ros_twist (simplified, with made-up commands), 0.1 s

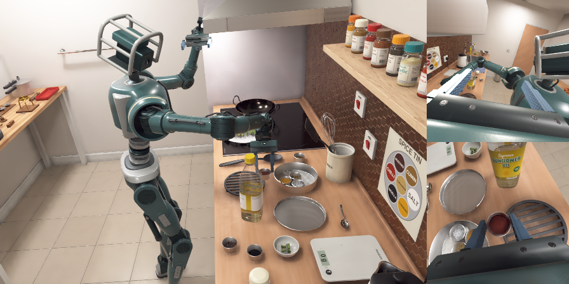R 448 -398 1010, -23 -54 -81, -92 40 -1, 51. L 330 65 1446, -37 -93 -7, -93 37 -2, 110. Base. Camera -41 -1429 1805, 23 84 -49, 95 -31 -9

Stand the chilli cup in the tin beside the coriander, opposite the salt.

right_twist: {linear: {x: 0.236, y: 0.049, z: -0.001}, angular: {x: -0.03, y: -0.01, z: 0.32}}
right_gripper: {position: 0.041}
left_twist: {linear: {x: 0.000, y: 0.000, z: 0.000}, angular: {x: 0.00, y: 0.00, z: 0.00}}
left_gripper: {position: 0.110}
cmd_vel: {linear: {x: 0.000, y: 0.000}, angular: {z: 0.00}}
